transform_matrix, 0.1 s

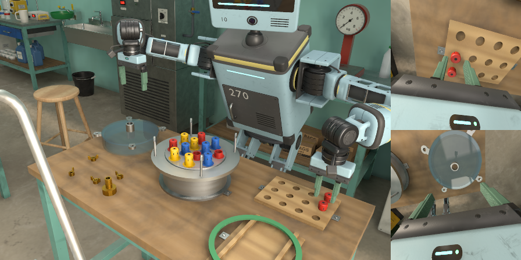R 443 -338 1096, 0 0 -100, 0 -100 0, 110. L 424 447 916, 0 -1 -100, 1 -100 1, 37. Base. Camera 1315 649 1522, -71 -55 -43, -62 79 1
right matrix: 1.000 -0.001 0.002 0.443 -0.001 -1.000 0.002 -0.338 0.002 -0.002 -1.000 1.096; gripper: 0.110
left matrix: 1.000 0.009 0.003 0.424 0.009 -1.000 -0.008 0.447 0.003 0.008 -1.000 0.916; gripper: 0.037
base: 0.000 0.000 0.000

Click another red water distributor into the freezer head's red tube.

left matrix: 1.000 0.013 0.006 0.424 0.013 -1.000 -0.005 0.446 0.006 0.005 -1.000 0.904
